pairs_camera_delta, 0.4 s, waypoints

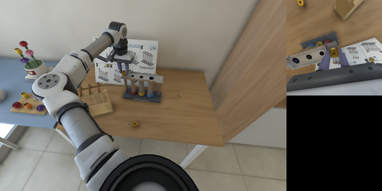R -108 -136 747, 1 65 76, -97 -18 16, 27. Base. Head 6 50. Camera 1458, 0 -64 -77

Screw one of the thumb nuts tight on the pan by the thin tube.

position x=+0 y=+0 z=+0 rotation rx=+0.0 ry=-3.9 rz=-4.6 grip=+11
